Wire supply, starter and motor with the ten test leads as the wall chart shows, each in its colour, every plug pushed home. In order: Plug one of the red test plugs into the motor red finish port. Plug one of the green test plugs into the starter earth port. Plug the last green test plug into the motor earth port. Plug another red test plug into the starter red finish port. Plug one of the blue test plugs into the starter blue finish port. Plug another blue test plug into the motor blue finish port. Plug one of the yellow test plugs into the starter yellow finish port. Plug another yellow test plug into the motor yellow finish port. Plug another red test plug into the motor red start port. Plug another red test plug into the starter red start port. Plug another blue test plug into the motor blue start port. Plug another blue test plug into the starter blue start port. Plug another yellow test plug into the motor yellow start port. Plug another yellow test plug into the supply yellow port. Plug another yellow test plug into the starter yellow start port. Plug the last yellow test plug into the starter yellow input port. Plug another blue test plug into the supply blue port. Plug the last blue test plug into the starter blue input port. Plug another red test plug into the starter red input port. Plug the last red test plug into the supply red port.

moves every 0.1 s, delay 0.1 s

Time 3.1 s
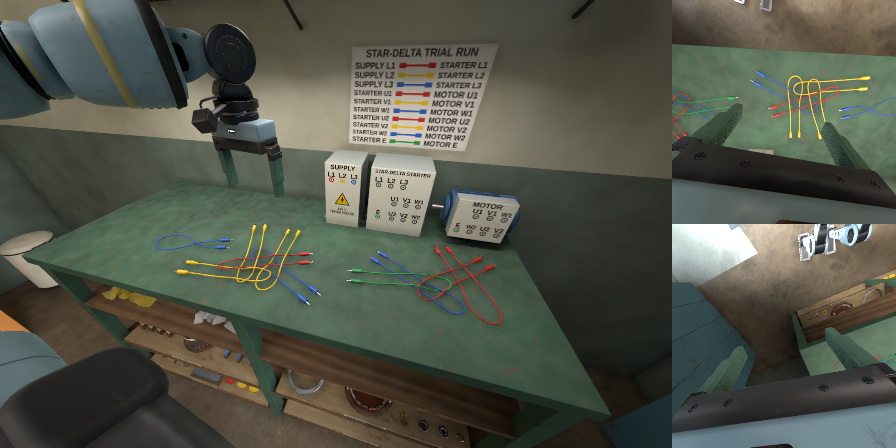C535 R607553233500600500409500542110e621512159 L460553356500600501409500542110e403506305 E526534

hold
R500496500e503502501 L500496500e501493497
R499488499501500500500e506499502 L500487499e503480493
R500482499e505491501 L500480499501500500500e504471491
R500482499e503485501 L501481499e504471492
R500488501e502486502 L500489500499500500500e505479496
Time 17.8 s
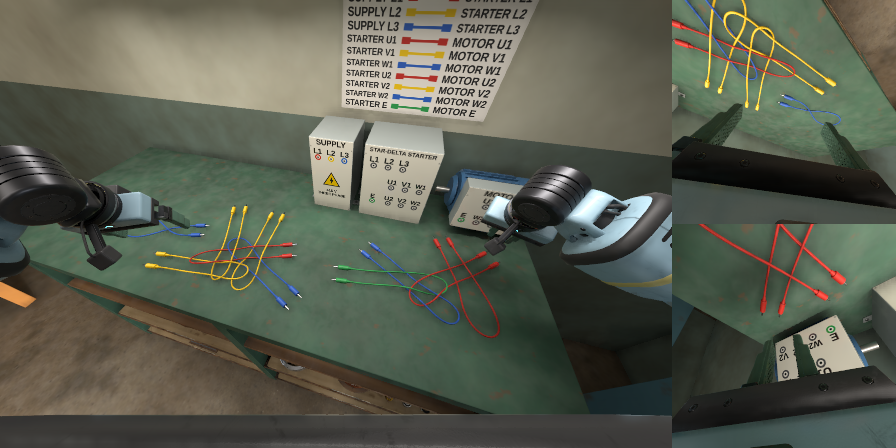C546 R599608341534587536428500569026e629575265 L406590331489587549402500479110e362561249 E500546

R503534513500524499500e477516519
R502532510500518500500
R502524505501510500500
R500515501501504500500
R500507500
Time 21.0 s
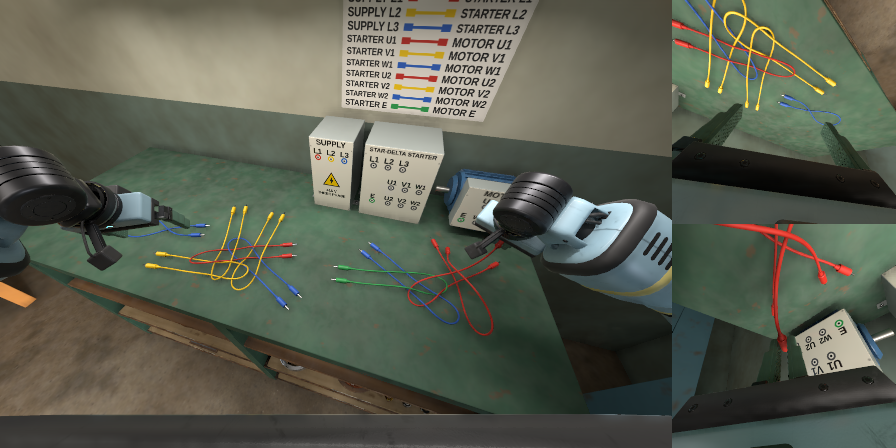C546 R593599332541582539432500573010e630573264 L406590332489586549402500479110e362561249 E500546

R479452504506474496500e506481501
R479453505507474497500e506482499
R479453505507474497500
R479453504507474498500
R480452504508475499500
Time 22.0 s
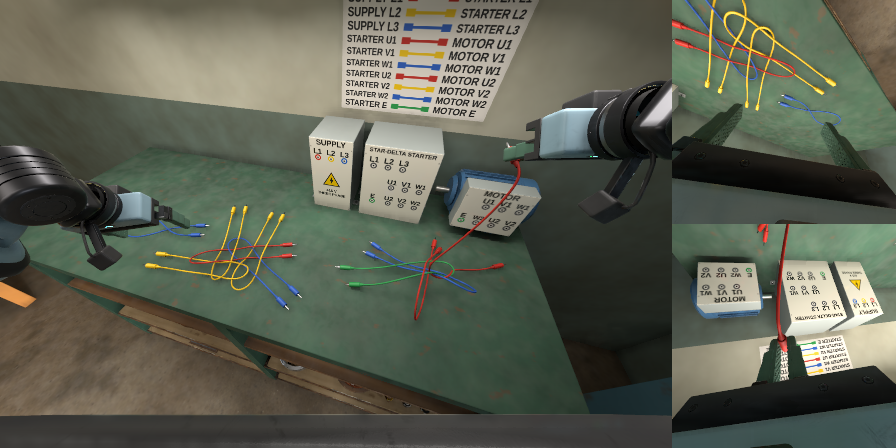C546 R572546335493562578400500491010e634555264 L406590332489586549402500479110e362561249 E500546

R489444498511490502500
R491445497511491503500
R492445497511492503500
R492446497510493503500
R492447497510494504500
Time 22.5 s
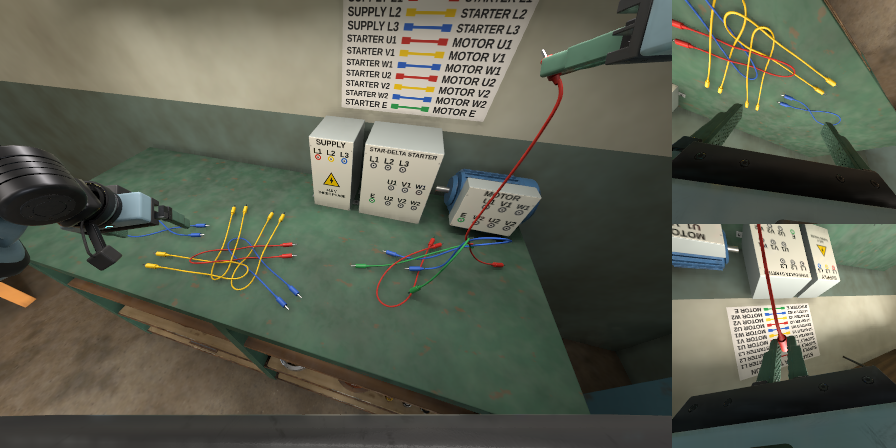C546 R566512334474543587404500471010e630545271 L406590331489586549402500479110e362561249 E500546

R492447497511493504500
R492448497510493504500
R492447497510493504500e489479509
R492448497510493504500
R493451497510494505500
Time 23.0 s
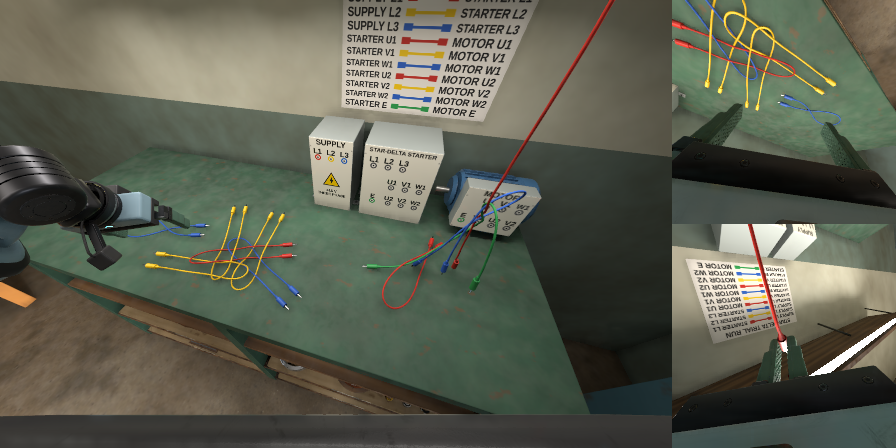C546 R561484332460524588409500459010e624534276 L406590332489586549402500479110e362561249 E500546

R494455497509494505500
R495463497507495504500
R496472498505497503500
R497481499504498502500
R499488499
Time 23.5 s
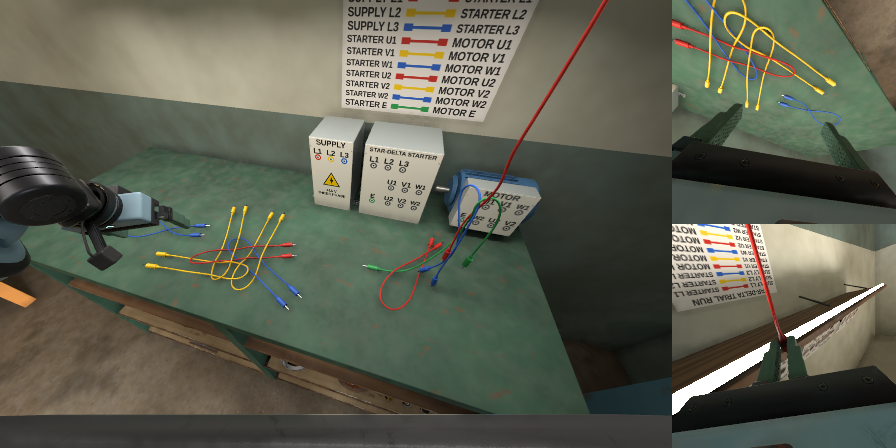C546 R559465331452511587413500451010e620528279 L406590332489586549402500479110e362561249 E500546

R499495500501499500500
hold
R500500500
hold
hold
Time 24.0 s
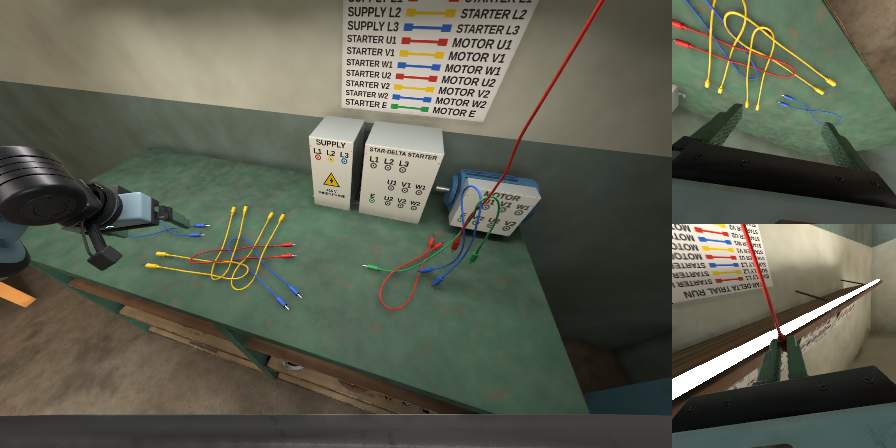C546 R558462330450509586413500450010e618527280 L406590332489586549402500479110e362561249 E500546

hold
hold
hold
hold
hold
